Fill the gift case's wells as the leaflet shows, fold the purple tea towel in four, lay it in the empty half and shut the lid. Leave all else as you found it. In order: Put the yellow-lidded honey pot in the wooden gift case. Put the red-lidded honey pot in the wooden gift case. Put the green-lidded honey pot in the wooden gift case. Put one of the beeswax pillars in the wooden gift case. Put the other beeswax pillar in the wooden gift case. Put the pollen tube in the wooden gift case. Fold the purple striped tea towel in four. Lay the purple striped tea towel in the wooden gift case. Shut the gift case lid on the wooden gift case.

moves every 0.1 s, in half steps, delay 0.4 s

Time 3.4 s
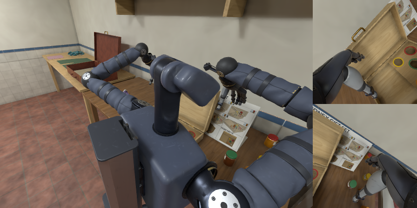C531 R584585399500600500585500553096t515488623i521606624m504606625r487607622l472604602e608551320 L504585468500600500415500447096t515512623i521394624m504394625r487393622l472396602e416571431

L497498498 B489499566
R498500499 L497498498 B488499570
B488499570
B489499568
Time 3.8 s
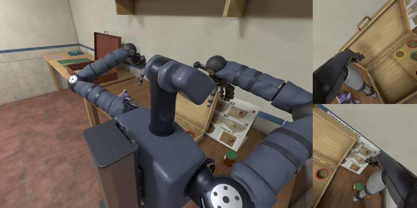C531 R572585408500600500578500563096t515488623i521606624m504606625r487607622l472604602e607551331 L484585466500600500422500437096t515512623i521394624m504394625r487393622l472396602e403571420

B490499563
B491499555
B492500544
B494500531
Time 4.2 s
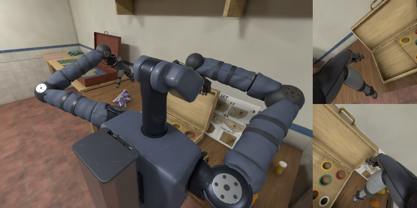C531 R552585418500600500564500577096t515488623i521606624m504606625r487607622l472604602e600551351 L454585458500600500436500423096t515512623i521394624m504394625r487393622l472396602e382571394

R504500499 L504500499 B497500517
R506500498 L507500503
hold
hold
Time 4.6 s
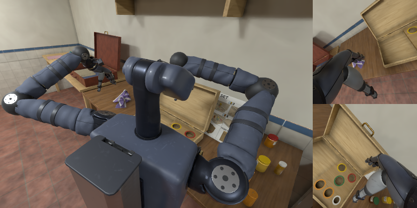C531 R531585424500600500549500587096t515488623i521606624m504606625r487607622l472604602e592551366 L428585445500600500451500413096t515512623i521394624m504394625r487393622l472396602e370571371

hold
hold
hold
R502502499498500504500
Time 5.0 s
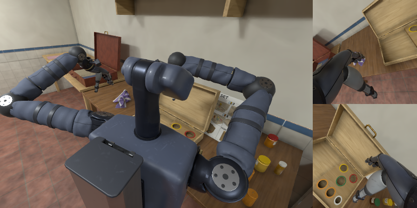C531 R530585424500600500547500588096t515488623i521606624m504606625r487607622l472604602e590551368 L427585444500600500453500412096t515512623i521394624m504394625r487393622l472396602e368571367

R501508497496502512500
R498512494493504519500e518512495
R498514489492504527500e525516491
R496518483489506534500e533524488
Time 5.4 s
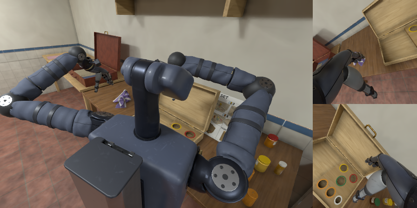C531 R530584424500600500547500588096t515488623i521606624m504606625r487607622l472604602e590551368 L426585444500600500453500412096t515512623i521394624m504394625r487393622l472396602e368571367

R494518480485510543500e538532485
R493514478481514551500e544538480
R493510476478516558500e548542475
R494504473475520564500e552550470
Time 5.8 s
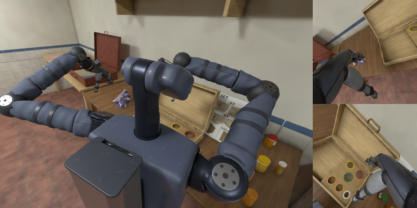C531 R529587422483598494549514586096t515488623i521606624m504606625r487607622l472604602e594554367 L426585444500600500453500412096t515512623i521394624m504394625r487393622l472396602e368571367

R495494470470526570500e555556464
R499482469464530576500e556558454
R508470473462534580500e555562445
R519458478457538584500e552564437
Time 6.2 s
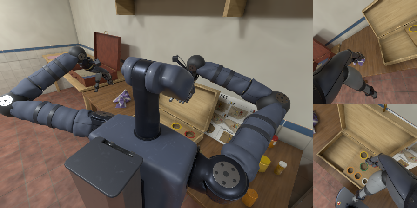C531 R525590417444581485546546576096t515488623i521606624m504606625r487607622l472604602e604562363 L426585444500600500453500412096t515512623i521394624m504394625r487393622l472396602e368571368

R534448482450542588500e550568426
R551442490444544590500e546568417
R572440500441544592500e536560414
R593442506438546594500e530554404
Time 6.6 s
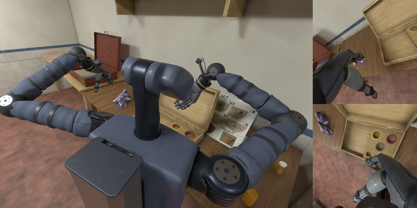C531 R524583410406531488522585549096t515488623i521606624m504606625r487607622l472604602e616575353 L426585444500600500453500412096t515512623i521394624m504394625r487393622l472396602e368571367

R615450510433548595500e522552396
R633466513432546596500e515544392
R648484513431546599500e505530389
R655502510431546599500
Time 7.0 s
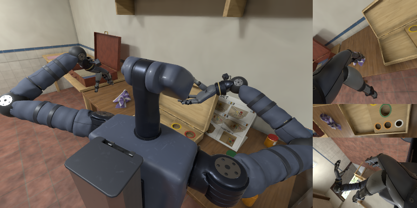C531 R538567411409465524466594509096t515488623i521606624m504606625r487607622l472604602e626589335 L427585444500600500453500412096t515512623i521394624m504394625r487393622l472396602e368571367

R660522502433544597500
R659542490434544596500
R651560479436544595500
R638572466440544595500
